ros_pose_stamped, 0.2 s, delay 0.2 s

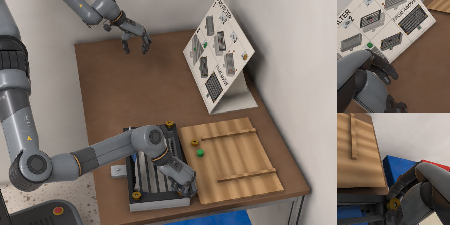R 458 -505 62, 0 1 -100, 62 -78 -1, 16, tips 12 28 123, 25 58 124, 6 63 125, -13 40 62. L 573 131 154, -1 2 -100, -95 33 2, 46, tips 17 -16 124, 26 -78 125, 6 -78 125, -15 -78 121. Base. Camera -23 -1447 1307, 32 68 -66, 90 -43 -1
right_pose: {position: {x: 0.4584, y: -0.5053, z: 0.0619}, orientation: {x: -0.944, y: -0.330, z: -0.004, w: 0.004}}
right_gripper: {position: 0.0161}
right_thumb: {thumb_x: 0.0116, thumb_y: 0.0281, thumb_z: 0.1231}
right_index: {index_x: 0.0245, index_y: 0.0583, index_z: 0.1237}
right_middle: {middle_x: 0.0056, middle_y: 0.0631, middle_z: 0.1246}
right_ring: {ring_x: -0.0132, ring_y: 0.0403, ring_z: 0.0620}
left_pose: {position: {x: 0.5727, y: 0.1313, z: 0.1544}, orientation: {x: -0.581, y: 0.814, z: 0.010, w: 0.001}}
left_gripper: {position: 0.0456}
left_thumb: {thumb_x: 0.0170, thumb_y: -0.0159, thumb_z: 0.1236}
left_index: {index_x: 0.0264, index_y: -0.0779, index_z: 0.1248}
left_middle: {middle_x: 0.0056, middle_y: -0.0781, middle_z: 0.1248}
left_ring: {ring_x: -0.0154, ring_y: -0.0784, ring_z: 0.1207}
base: {forward: 0.0000, left: 0.0000, turn_left: 0.000}

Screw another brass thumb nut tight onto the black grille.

right_pose: {position: {x: 0.4576, y: -0.5087, z: 0.0617}, orientation: {x: -0.972, y: -0.236, z: -0.001, w: 0.003}}
right_gripper: {position: 0.0003}
right_thumb: {thumb_x: 0.0227, thumb_y: 0.0621, thumb_z: 0.1091}
right_index: {index_x: 0.0235, index_y: 0.0448, index_z: 0.1184}
right_middle: {middle_x: 0.0056, middle_y: 0.0441, middle_z: 0.1156}
right_ring: {ring_x: -0.0132, ring_y: 0.0408, ring_z: 0.0581}
left_pose: {position: {x: 0.5727, y: 0.1297, z: 0.1554}, orientation: {x: -0.581, y: 0.814, z: 0.010, w: 0.001}}
left_gripper: {position: 0.0458}
left_thumb: {thumb_x: 0.0169, thumb_y: -0.0150, thumb_z: 0.1238}
left_index: {index_x: 0.0265, index_y: -0.0781, index_z: 0.1248}
left_middle: {middle_x: 0.0056, middle_y: -0.0786, middle_z: 0.1241}
left_ring: {ring_x: -0.0152, ring_y: -0.0786, ring_z: 0.1207}
